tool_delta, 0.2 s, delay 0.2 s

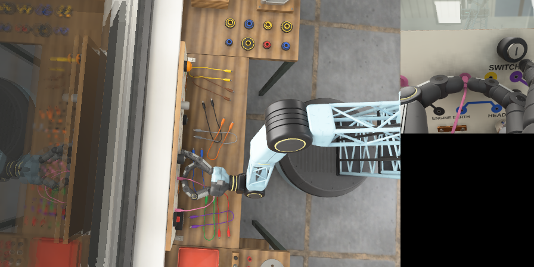R -58 1292 -57, -99 -4 11, 10 7 99, 5, tips 0 -18 158, 30 94 176, 0 10 160, -30 94 176. Base. Camera 1467, 1 100 9, 100 -1 0

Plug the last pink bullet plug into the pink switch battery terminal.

R505501484499480501514t500493500i500513494m500510500r500513494 B500500500
